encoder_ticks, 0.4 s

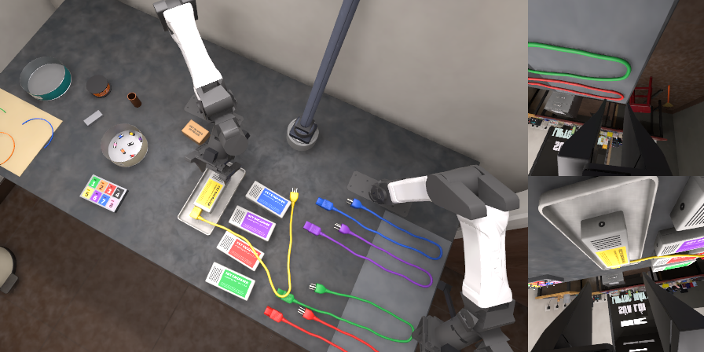R joints 52 -30 140 38 125 43, 262 -161 92, 72 -1 -69, 2 100 0, 74. L joints -41 11 107 35 63 -39, 392 515 71, 60 -9 -79, 9 100 -4, 28. Camera 431 87 962, -25 -13 -96, -46 89 0
2640,1709,3643,2476,3472,2532,74,1585,2179,3268,2442,2762,1608,28

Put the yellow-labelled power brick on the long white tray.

2681,1689,3563,2603,3492,2575,74,1585,2145,3217,2531,2762,1605,28
